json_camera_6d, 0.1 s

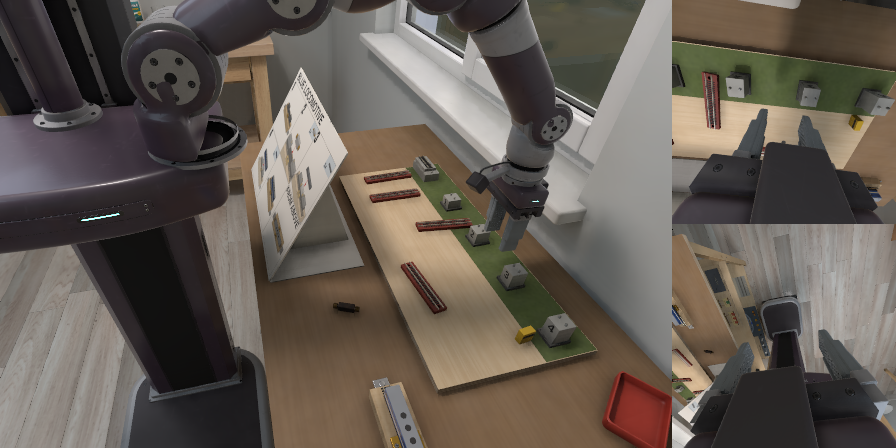R -370 51 236, -1 77 64, -97 14 -19, 94. L 300 19 720, 0 78 63, 18 62 -77, 46. Base. Camera 576, 1 -77 -64
{"right": {"position": [-0.370, 0.051, 0.236], "rotation": [0.236, 0.620, -0.748, -0.972, 0.145, -0.186], "gripper": 0.094}, "left": {"position": [0.300, 0.019, 0.720], "rotation": [0.984, -0.110, 0.142, 0.180, 0.617, -0.766], "gripper": 0.046}, "base": [0.000, 0.000, 0.000]}

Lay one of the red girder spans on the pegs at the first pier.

{"right": {"position": [-0.370, 0.051, 0.236], "rotation": [0.236, 0.621, -0.748, -0.972, 0.145, -0.186], "gripper": 0.094}, "left": {"position": [0.279, -0.014, 0.764], "rotation": [0.987, -0.096, 0.127, 0.159, 0.623, -0.766], "gripper": 0.046}, "base": [0.000, 0.000, 0.000]}
